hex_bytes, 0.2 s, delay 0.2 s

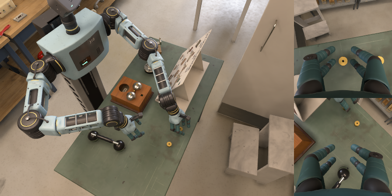R -94 949 411, 40 91 12, 30 0 -96, 36, tips 19 -26 131, 19 26 131, -19 26 131, -19 -27 131. L 137 1057 459, 38 87 -30, -63 0 -78, 36, tips 19 27 131, 19 -26 131, -19 -27 131, -19 27 131. Base. Camera 1953, -4 85 53, 100 5 0

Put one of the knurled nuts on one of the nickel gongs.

800800800800800800ACE800800800800800800800800800800800800800800800800800800ABB800800800800800800800800800800800800800800800
